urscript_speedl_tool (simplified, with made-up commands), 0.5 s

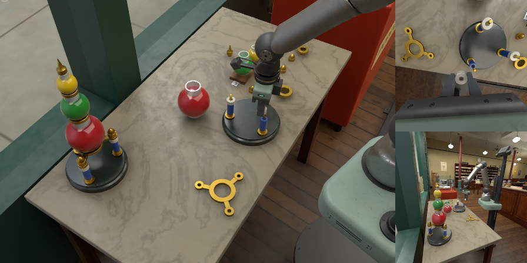R 162 900 831, 0 100 0, 31 0 95, 26. Base. Camera 1085, -2 77 64, 100 3 0

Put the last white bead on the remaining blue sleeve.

speedl(in_tool([-0.011, 0.068, 0.049, 0.00, 0.00, 0.00]), a=5)
rq_move(255)
set_base([0.000, 0.000, 0.000])
